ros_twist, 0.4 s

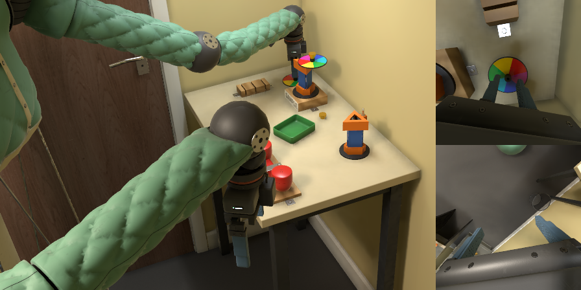R 743 -216 387, 0 0 -100, 0 100 0, 110. L 637 975 39, 0 0 -100, -18 98 0, 35. Base. Camera 937 -899 1072, -26 78 -57, 96 24 -11

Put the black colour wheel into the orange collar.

right_twist: {linear: {x: 0.000, y: 0.000, z: 0.000}, angular: {x: 0.00, y: 0.00, z: 0.00}}
right_gripper: {position: 0.110}
left_twist: {linear: {x: 0.006, y: 0.002, z: -0.043}, angular: {x: 0.00, y: 0.00, z: 0.00}}
left_gripper: {position: 0.035}
cmd_vel: {linear: {x: 0.000, y: 0.000}, angular: {z: 0.000}}
